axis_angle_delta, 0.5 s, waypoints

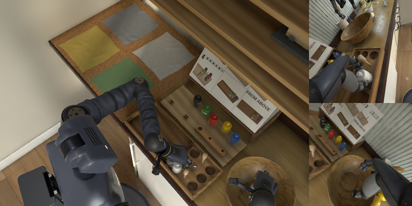R 574 -275 203, 0 0 -100, 87 50 0, 69, tips 15 5 124, 24 89 125, 6 89 126, -10 40 66, -21 39 59. L 386 -43 81, 0 0 -100, -86 51 0, 35, tips 16 -21 124, 24 -71 125, 7 -71 125, -10 -43 56, -22 -42 50. Base. Camera 113 -374 1332, 22 45 -87, 90 -44 0

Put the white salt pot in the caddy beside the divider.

right position: 0.0 0.0 0.0; gripper: 7.0; thumb: 0.0 0.0 0.0; index: 0.0 -0.1 0.0; middle: 0.0 0.0 0.0; ring: 0.0 0.0 -0.1; little: 0.0 0.0 0.0
left position: 0.0 0.0 -1.1; rotation: -0.81 -0.59 0.00 0.1; gripper: 2.0; thumb: 0.2 -1.8 -0.4; index: -0.1 0.8 -0.2; middle: 0.0 0.8 -0.2; ring: 0.0 0.0 0.0; little: 0.1 0.1 0.0
